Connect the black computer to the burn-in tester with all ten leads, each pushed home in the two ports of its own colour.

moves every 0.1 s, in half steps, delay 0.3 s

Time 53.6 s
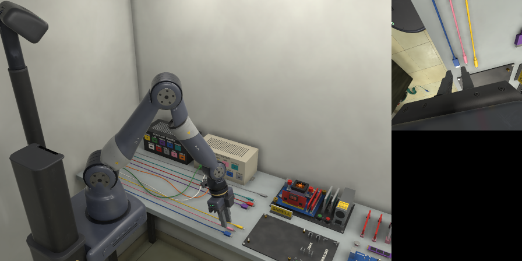C528 R526742516521597486555500584023e476610520

R499500502
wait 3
R500522500
R501546498
R501544498
R500530500
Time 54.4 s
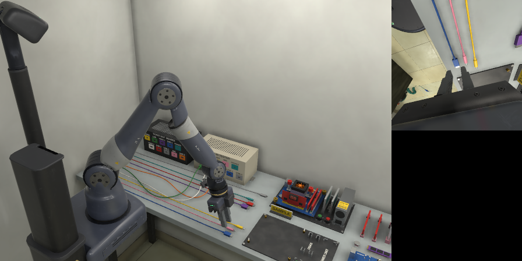C528 R526742516522597486554500584023e476610520

R499522502
R498518499
R498514499
R498512499
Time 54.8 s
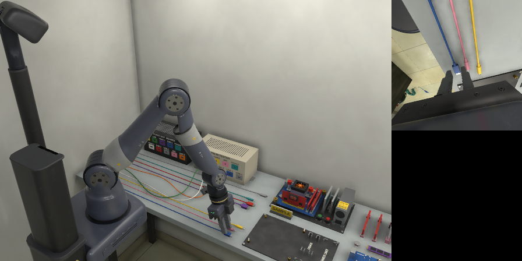C528 R527751516522597486554500584023e482615521

R500506500
hold
R500500500500502500477
hold
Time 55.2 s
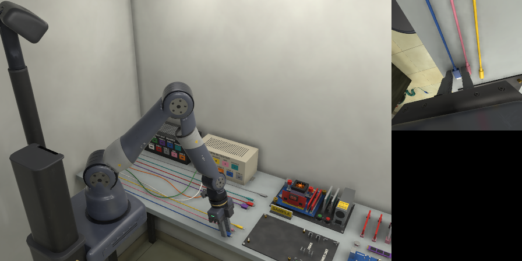C528 R526754516522597486554500584023e485618521

hold
hold
hold
hold
